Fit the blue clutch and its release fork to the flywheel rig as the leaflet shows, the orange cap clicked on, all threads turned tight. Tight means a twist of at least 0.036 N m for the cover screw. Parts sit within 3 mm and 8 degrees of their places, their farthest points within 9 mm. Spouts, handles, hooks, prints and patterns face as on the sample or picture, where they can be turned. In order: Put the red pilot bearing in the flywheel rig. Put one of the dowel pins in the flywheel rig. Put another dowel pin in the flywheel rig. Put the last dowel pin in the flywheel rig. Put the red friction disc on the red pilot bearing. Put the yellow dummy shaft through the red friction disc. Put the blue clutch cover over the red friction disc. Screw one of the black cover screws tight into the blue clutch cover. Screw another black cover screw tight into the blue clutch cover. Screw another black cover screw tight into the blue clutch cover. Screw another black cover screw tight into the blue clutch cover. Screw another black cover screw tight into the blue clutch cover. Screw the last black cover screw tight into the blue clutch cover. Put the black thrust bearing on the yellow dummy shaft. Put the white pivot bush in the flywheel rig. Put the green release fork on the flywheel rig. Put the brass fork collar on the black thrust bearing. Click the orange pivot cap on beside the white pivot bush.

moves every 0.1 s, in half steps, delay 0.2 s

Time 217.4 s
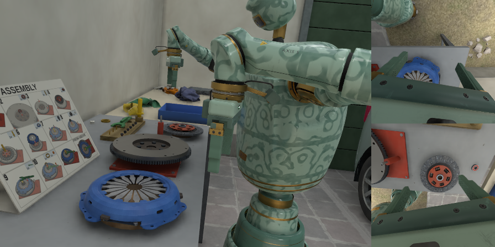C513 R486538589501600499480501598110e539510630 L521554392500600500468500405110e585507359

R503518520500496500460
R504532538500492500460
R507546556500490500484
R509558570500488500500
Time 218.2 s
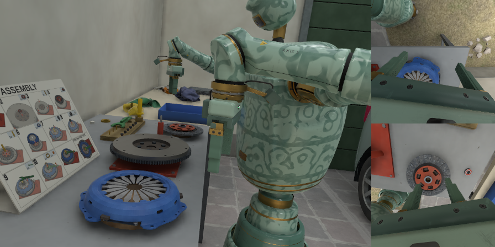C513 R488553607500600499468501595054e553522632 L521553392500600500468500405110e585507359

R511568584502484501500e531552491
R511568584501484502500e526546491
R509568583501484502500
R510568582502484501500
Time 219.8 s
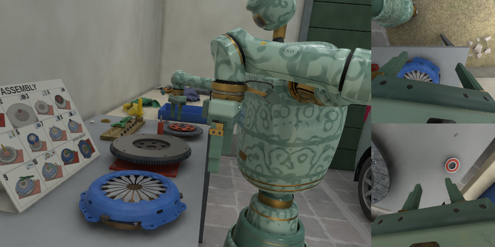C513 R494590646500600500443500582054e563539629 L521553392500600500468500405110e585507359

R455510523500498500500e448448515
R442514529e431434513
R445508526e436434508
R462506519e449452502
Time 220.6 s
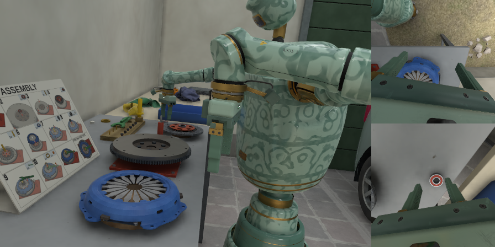C513 R480592653500600500443500582054e547522632 L521553392500600500468500405110e585506359

R497514505
R496528509498502501500
R496534509e479478498
R497532505e482480497
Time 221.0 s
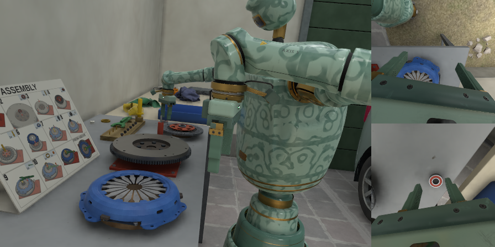C513 R480594654500600500443500582054e545521631 L521553392500600500468500405110e585507359

R498520501e489488499
Re500498500
R500502500
hold
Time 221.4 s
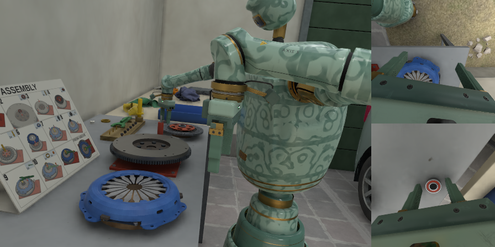C513 R480598655500600499444500583054e542518631 L521554392500600500468500405110e585507359

R500502500501500502460
R500502500501500502460
R500502500500500500461
hold
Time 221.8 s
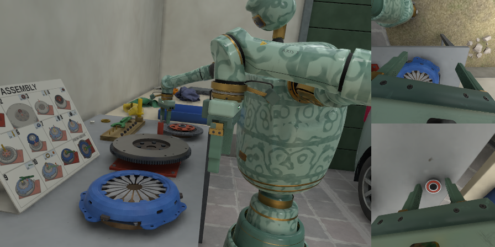C513 R480598655499600500443500582033e543518631 L521553392500600500468500405110e585507359

hold
R500498500
R500492500
R501478496
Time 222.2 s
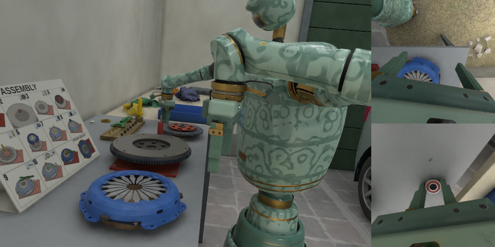C513 R480598655500600500443500582033e543518631 L521553392500600500468500405110e585507359

R501464487e518500505
R499448467e525494508
R501436444e531498506
R501438423e528506505
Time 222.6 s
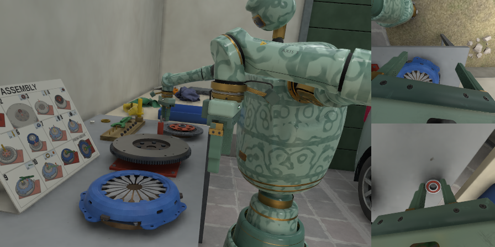C513 R479592653499600500444500583033e547518632 L520553392500600500468500405110e585507359

R499446407e515506502
R500458396
R498466390
R500472388
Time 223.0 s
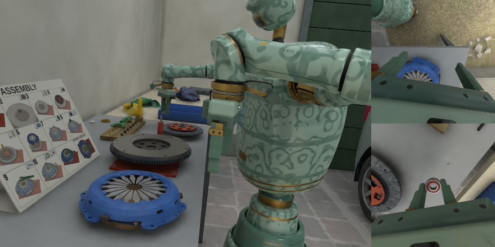C513 R479579637499600500444499583033e551519632 L521553392500600500468500405110e585506359

R498474388
R499476386
R499476386
R500476388
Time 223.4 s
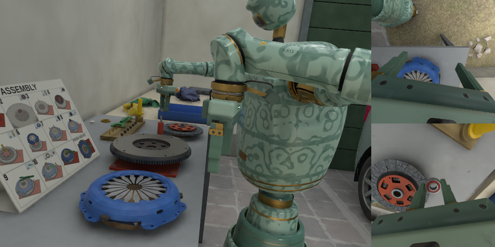C513 R478573614499600500444499583033e547516632 L521553392500600500468500405110e585506359

R499476386
R500478388
R500476388499500498500
R500476388e424462467 Le499500498
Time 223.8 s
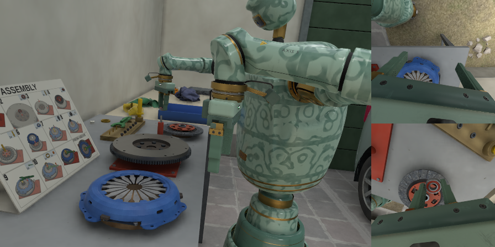C513 R478567591499600500444499583033e537512629 L521553392500600500468500405110e585506359

R500476388e421458462
R498474388e421456454
R498476390e427456448
R498474388
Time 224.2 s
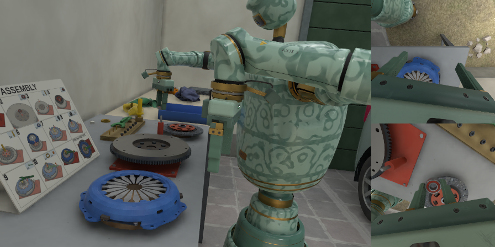C513 R477562568499600501444499583033e521504622 L521554392500600500468500405110e585507359

R500474388
R500476388
R500478388
R498484388
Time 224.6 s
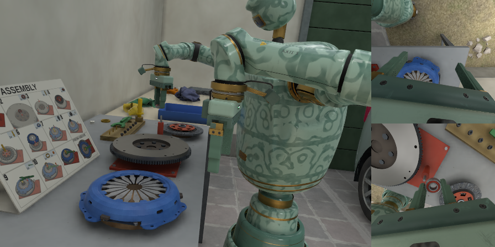C513 R476556544499600500444499583033e505495607 L520553392500600500468500405110e585507359

R499492386
R498512390
R498534395
R497562414
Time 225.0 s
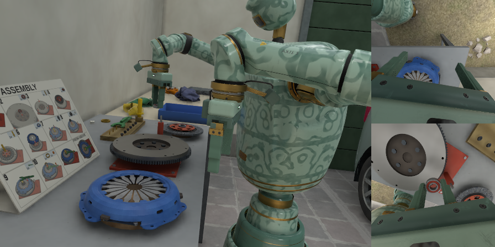C513 R476553521499600500444499583033e494489587 L520553392500600500468500405110e585507359

R498584432
R499594459
R498592480
R498570494
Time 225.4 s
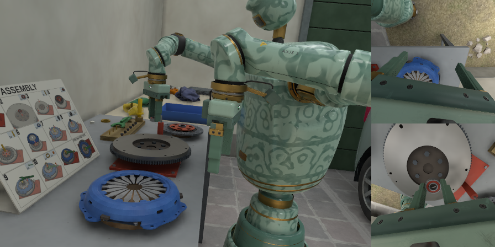C513 R475566504500600500444499583033e486497572 L520554392500600500468500405110e585507359

R500546500
R500522500
R500508500
hold
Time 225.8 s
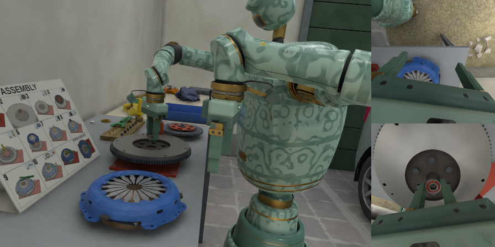C513 R475579503499600500444500583033e485503571 L520553392500600500468500405110e585507359

hold
hold
R501502502
R501504502
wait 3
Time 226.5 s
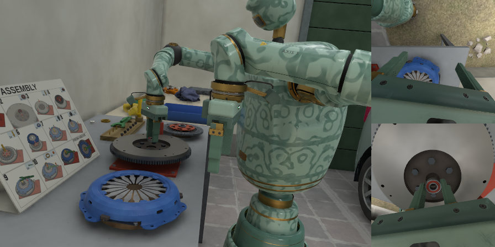C513 R475579503499600500444500583033e485504571 L521554392500600500468500405110e585507359

R500510500499498498500
R499520498
R499524496
R499520496
R499516498
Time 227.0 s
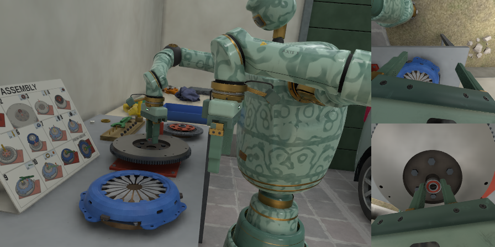C513 R474582503500600500443500582033e485506570 L520554392500600500468500405110e585507359

R500514500
R500514500
R502512499
R502512501
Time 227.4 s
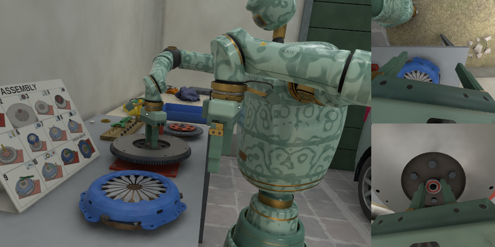C513 R474585502500600500443500582033e484508569 L521553392500600500468500405110e585507359

hold
R500510500499500498500
hold
hold
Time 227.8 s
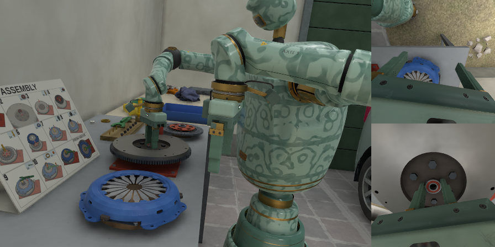C513 R474585502500600500443500582033e484508569 L521554392500600500468500405110e585507359

R502504501
R502502501499500498510
R502502499499500498509
hold
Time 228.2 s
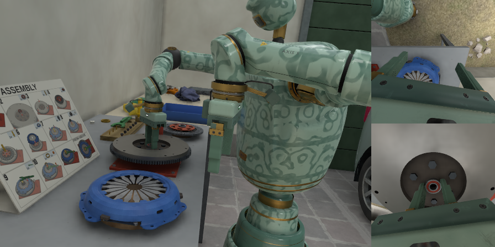C513 R474586502500600500443500582043e484508570 L520554392500600500468500405110e585507359

hold
R500500500
R501494502
R501488504
R503486503
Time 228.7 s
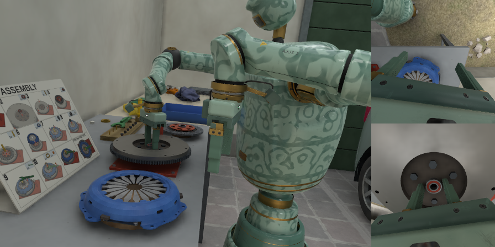C513 R474585502501600500443501582042e484508570 L520553392500600500468500405110e585507359

R502488501
R502492501
hold
hold
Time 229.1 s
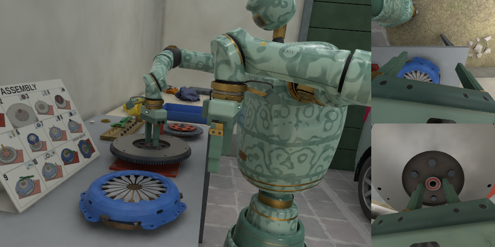C513 R475582503501600500443501582042e485506570 L521553392500600500468500405110e585507359

R500502500501500502472
hold
R500502500500500500500
hold
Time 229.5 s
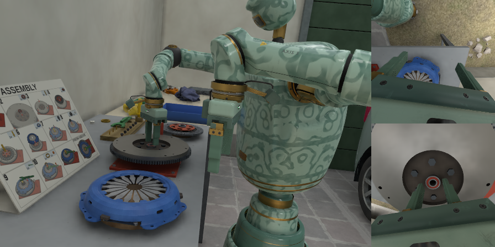C513 R475582503500600500443500582016e485506570 L520554392500600500468500405110e585507359

hold
R502506499
R502510499
R501512502
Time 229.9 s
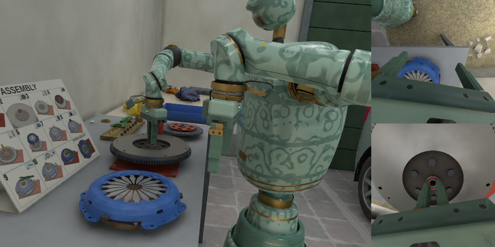C513 R474582503500600500443501582014e485506570 L520553392500600500468500405110e585507359

R501514502
R501516502
R502522501
R501528504
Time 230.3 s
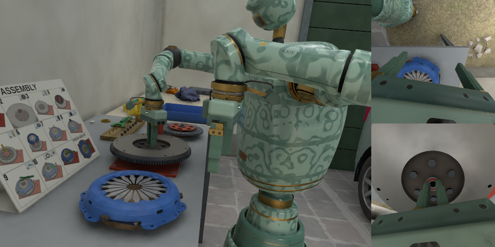C513 R474583503500600500443500582014e485507570 L521553392500600500468500405110e585507359

R501530504
hold
hold
hold
